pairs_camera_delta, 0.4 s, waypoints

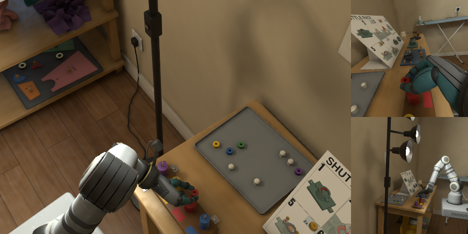R 45 198 1218, 74 11 66, 35 78 -52, 7, tips 13 26 104, 13 52 105, 5 38 53. Base. Camera 1214, 0 -56 -83

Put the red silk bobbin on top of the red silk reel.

position x=-10 y=+10 z=+0 rotation rx=-0.3 ry=+0.2 rz=+0.3 grip=-7 thumb thumb_x=+1 thumb_y=+10 thumb_z=-3 index index_x=+2 index_y=-11 index_z=-4 middle middle_x=+0 middle_y=+0 middle_z=+0 | base forward=+0 left=+0 turn_left=+0.0
